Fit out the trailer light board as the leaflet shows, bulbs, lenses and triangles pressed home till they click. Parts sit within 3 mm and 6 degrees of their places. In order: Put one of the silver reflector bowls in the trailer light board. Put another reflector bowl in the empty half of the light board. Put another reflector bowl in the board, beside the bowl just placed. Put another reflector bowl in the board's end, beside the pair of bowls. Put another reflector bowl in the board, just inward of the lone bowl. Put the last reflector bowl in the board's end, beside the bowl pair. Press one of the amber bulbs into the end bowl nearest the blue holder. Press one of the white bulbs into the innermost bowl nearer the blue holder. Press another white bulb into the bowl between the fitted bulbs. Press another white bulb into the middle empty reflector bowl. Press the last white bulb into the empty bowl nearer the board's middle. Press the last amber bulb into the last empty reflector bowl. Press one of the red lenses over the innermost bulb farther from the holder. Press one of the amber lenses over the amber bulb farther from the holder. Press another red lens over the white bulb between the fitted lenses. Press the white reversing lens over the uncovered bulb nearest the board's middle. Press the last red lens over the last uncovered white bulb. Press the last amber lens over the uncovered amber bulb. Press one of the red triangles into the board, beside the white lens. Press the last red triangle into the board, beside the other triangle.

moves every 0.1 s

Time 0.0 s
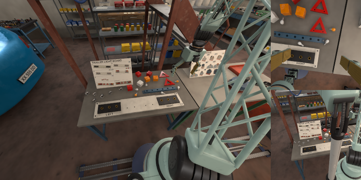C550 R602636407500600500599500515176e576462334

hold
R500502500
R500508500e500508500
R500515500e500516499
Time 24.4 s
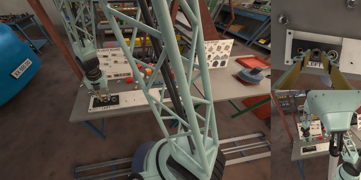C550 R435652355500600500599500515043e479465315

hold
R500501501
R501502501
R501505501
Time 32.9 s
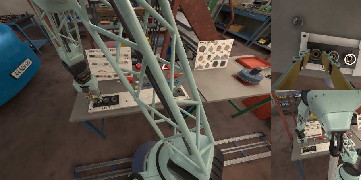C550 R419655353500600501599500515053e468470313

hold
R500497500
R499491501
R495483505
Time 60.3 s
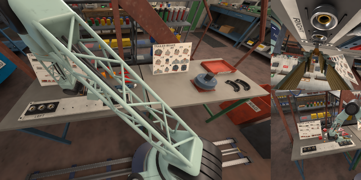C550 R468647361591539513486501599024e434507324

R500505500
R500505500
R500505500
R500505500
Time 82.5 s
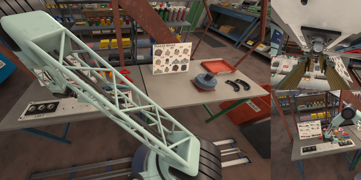C550 R452651359591539514485500599023e425515320

R500506500
R500505500
R500506500
R500509500
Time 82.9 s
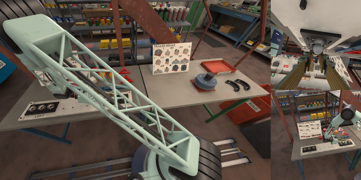C550 R451652359592538514485500599023e424517320

R501510500
R500500500500500501500
R500499500499500502500
hold
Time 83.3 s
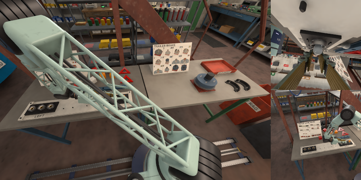C550 R452653359592538514485500599024e424517320

hold
hold
hold
R500498500500500500500
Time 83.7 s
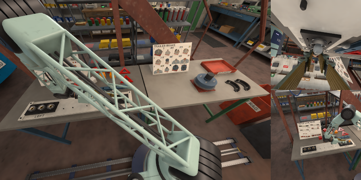C550 R452653359591538514485500599023e424516320

R500497500
hold
R500497500
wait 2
R500500500500500500500
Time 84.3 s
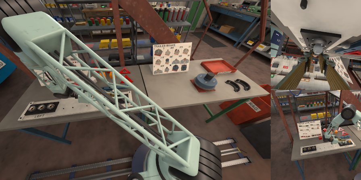C550 R452653359591539514485500599023e425516320

hold
hold
hold
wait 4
R500500500500500500511
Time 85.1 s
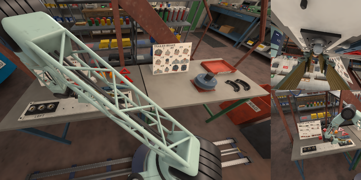C550 R452653359591539514485500599023e425516320

hold
hold
hold
R500498500
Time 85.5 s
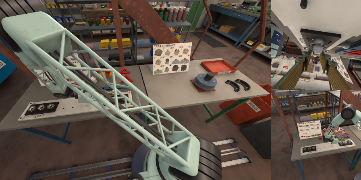C550 R452653359591539514485500599035e425516320

R500490500
R500479501500502501500
R500468504501506507500
R499465508503511514500
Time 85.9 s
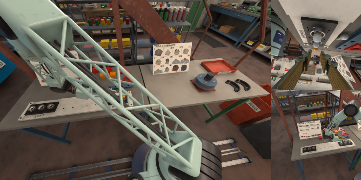C550 R452643360589545509491498600035e430508319

R500478512507517521500
R499496516511523526528
R499507518514527527500
R498509519517531527500
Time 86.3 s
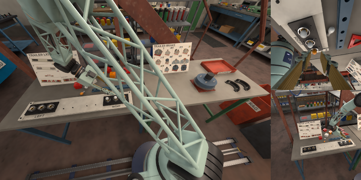C550 R451641366567574493528483595042e451489325

R497511521518535527500
R497510522518538528500
R497511524517540527500
R497510525516541526500
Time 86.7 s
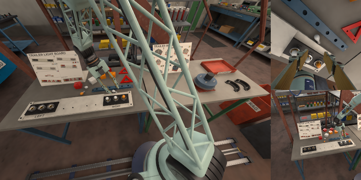C550 R450646376531594488580482558063e473477330

R497511525516540524500
R498509522515537521500
R498506516511527515500
R499503510508517509500
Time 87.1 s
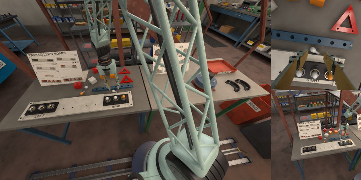C550 R449649383504600496599496515063e487470331

R499502504504508505500
R500501501502502502500
hold
hold
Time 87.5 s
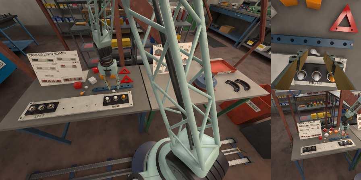C550 R449649385500600500600500508063e489468330

R500505500500500500497
R499512499
R499520499
R500525499500499500500
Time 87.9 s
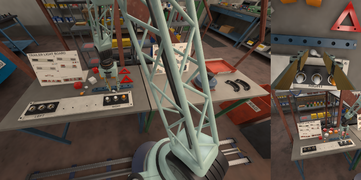C550 R449656384501600500600500508060e487471333

R500523499
R500515499
R500508499
R500504500501500501484
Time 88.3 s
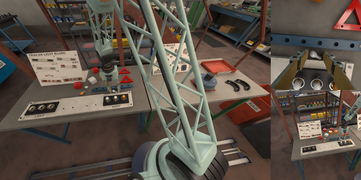C550 R449662384500600500600500509060e484475336

R500502500
R500501500500500500500
hold
hold
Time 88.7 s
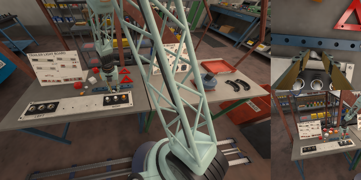C550 R449662384500600500600500509049e484475337

hold
R500501500500500500492
hold
hold
R500493500
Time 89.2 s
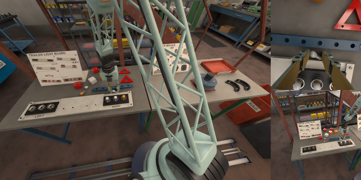C550 R449662384500600500600500509048e484475337

R500483502
R498469511
R495464523
R491476540
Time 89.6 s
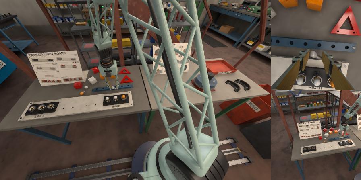C550 R448651389500600501600500509048e488470333

R487497552
R487520551
R491531540
R495530524
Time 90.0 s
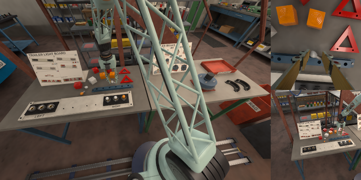C550 R443655408501600497600499509048e485481346

R498522509
R499512501
R500506500
R500502500
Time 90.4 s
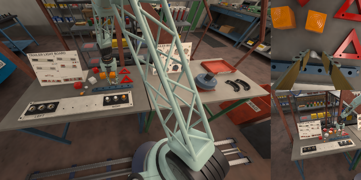C550 R442662411500600500600500509048e483485349

hold
hold
hold
R500501500500500500514
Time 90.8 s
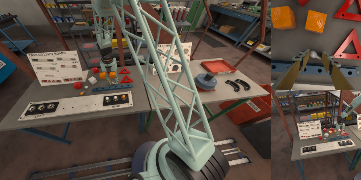C550 R442662411500600500600500509048e483485349

hold
R500500500
hold
R500498500
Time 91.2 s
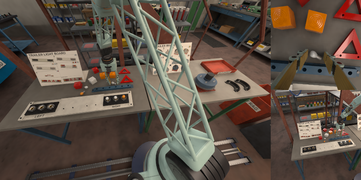C550 R442662411500600500600500509063e483485349

R500492500
R500484500500502500500
R499474500500510499500
R498470500499520497500
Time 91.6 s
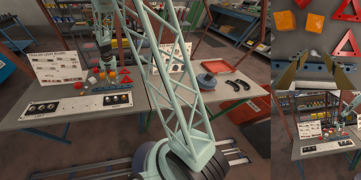C550 R442655411500600500600500503063e485481346

R497478501499529496500
R496493501499534495500
R496502501499537495475
R496502501500537495500
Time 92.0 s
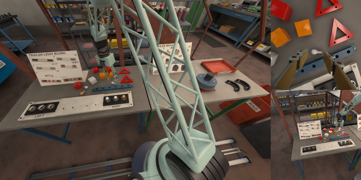C550 R441650411506600498589494455063e483481345

R497499501501536494500
R496500501501536494500
R496501500502536494500
R496501501503536493500
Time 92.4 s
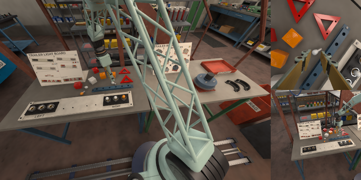C550 R439650411512599494552489415038e479485346

R496499500504536493500
R496500501505536493500
R497500501506536492500
R496500501506535492500
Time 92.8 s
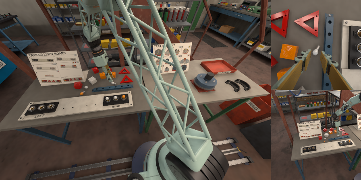C550 R437649412519598493499493400038e475489347

R497500500505529493500
R498500500504521495500
R499501500502511497500
R499500500501504499500
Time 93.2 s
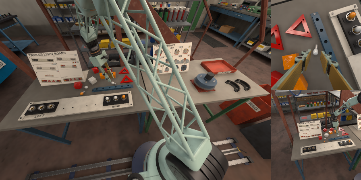C550 R436649412524597491467499406038e472492348

hold
hold
R501505500
R501511500500499500500
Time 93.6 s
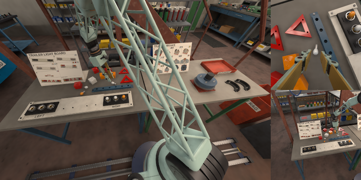C550 R436650412524597491465500406038e471492349

R500520501
R500525500
R500523500
R500515500
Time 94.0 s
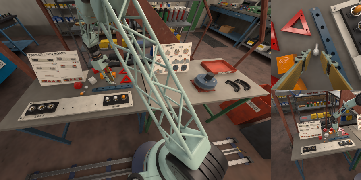C550 R437659412525596491466500406038e469497352

R500508500500499501500
R500505500500499501477
hold
R500501500
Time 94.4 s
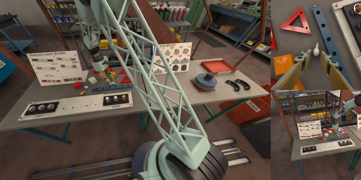C550 R436662412524597491467499406036e468498353

hold
hold
hold
hold
hold
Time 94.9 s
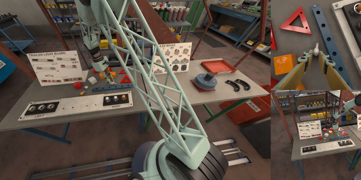C550 R436662412524597491467500406024e468498353

R500492499
R497483498499500501500
R486472491496499506500
R473468484493498512500
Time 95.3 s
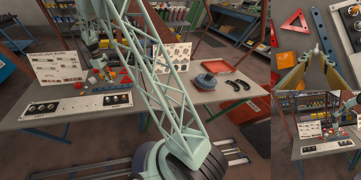C550 R432654409519598489468495405024e470494350

R459475475489497519500
R449487470486495524500
R445494467485495526500
R444494467485495528500
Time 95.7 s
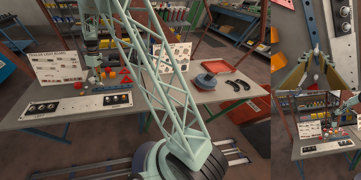C550 R411648396491596473480472406024e473490348

R444494467487496529500
R445495468489497529500
R445494467492498529500
R444494467494499528500
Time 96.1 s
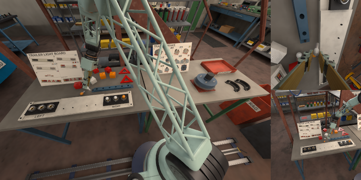C550 R387645382459582460500457410024e473491349

R444494467496500527500
R445494468498500525500
R446493468501501524500
R445494468503502523500
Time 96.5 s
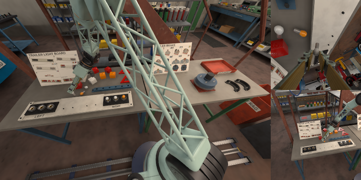C550 R364642368435565460515459410024e467494347

R445495468506503521500
R445495468508503519500
R445494467510504517500
R446494467512505515500
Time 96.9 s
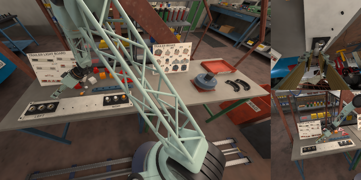C550 R340640354420551470520475405023e456496339

R446494467514505514500
R447496468515505512500
R453505471513505511500
R462513476510505509500
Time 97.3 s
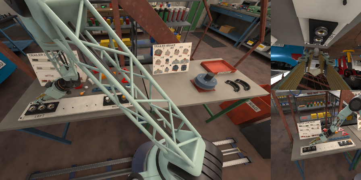C550 R319640341411543483517497402023e442499326

R476519486506504507500
R489518494
R498512499
hold
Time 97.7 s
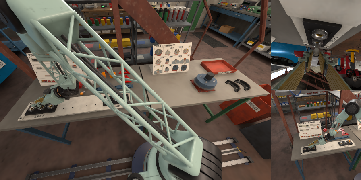C550 R315646339409539487514501401023e434506323

hold
hold
R499500500501500500500
R499501500
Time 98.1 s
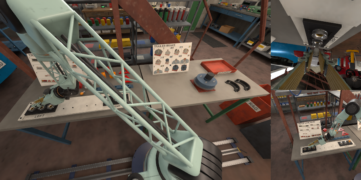C550 R315646339409539487515502401023e434506323

R499502500
R500503500500500501500
R500504500
R500506500
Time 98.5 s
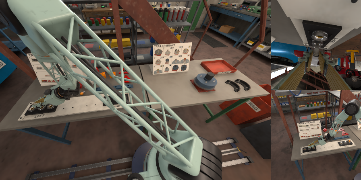C550 R315648339409538487515502401023e433507324

R500506500
R500505500
R500505500
R500505500
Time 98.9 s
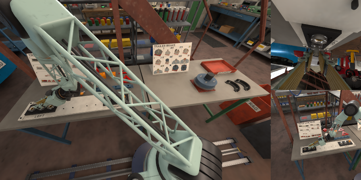C550 R315650339409538487515502401023e432509324

R500505500
R500505500
R500505500
R500506500
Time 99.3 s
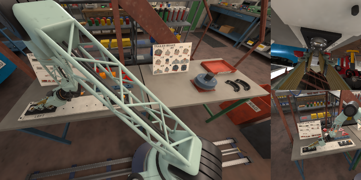C550 R315652339409538487515502401023e431511325

R500506500
R500506500
R500508500
R500510500
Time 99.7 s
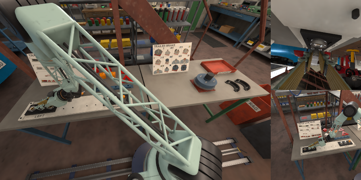C550 R314653339408537487515502401024e430512326

R499512500
R499514500
R499501500500500498500
hold
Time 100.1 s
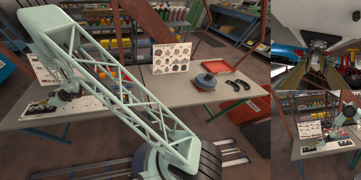C550 R315653339408537487515502401024e430513326

hold
hold
hold
hold
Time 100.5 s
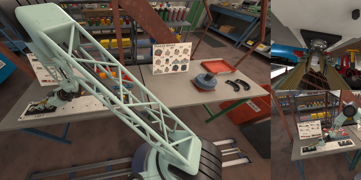C550 R315653339408538487515502401024e431512326

R499499500500500499500
R499498499
hold
hold
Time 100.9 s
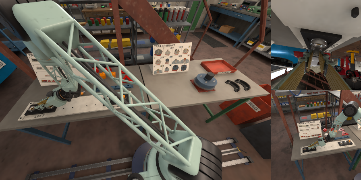C550 R315653339409539488514502401024e431511325

R500500500500500500500
hold
hold
hold
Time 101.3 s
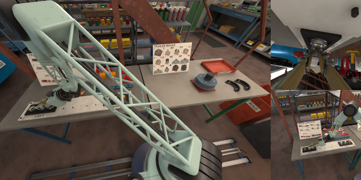C550 R315653339409539488514502401024e431511325

R500500500500500500511
hold
hold
hold
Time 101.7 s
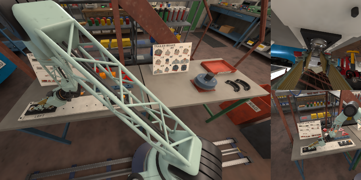C550 R315653339409539488514502401035e431511325

R500497500
R500488500500500501500
R502477501501498500500
R506466505504495497500
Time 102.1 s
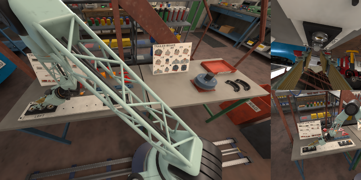C550 R315648339409539487515503401035e433507324

R512465510509492495500
R517478514513489494500
R520494517517485495500
R522502520520482496500
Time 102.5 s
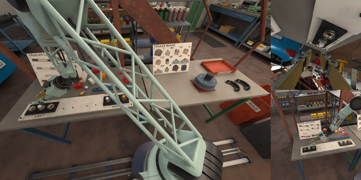C550 R323639345415549481534523409035e444497325

R524503521522480498500
R527505523524478498500
R530507525527475498500
R534506529531471497500
